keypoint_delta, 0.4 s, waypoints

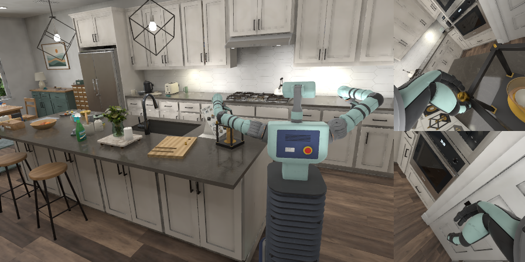R 1125 534 1789, 0 100 0, 96 0 -29, 26, tips 13 19 105, 20 59 106, 6 58 105. L 232 583 2087, 0 100 0, -89 0 -45, 26, tips 13 -20 104, 20 -58 105, 5 -59 105. Base. Camera 786, -2 31 95, 100 6 0

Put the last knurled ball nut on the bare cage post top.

R500500500496500501504500498t500499500m500500500 L500473500497500497505500502t499500500i500498500m500500500 B500500500
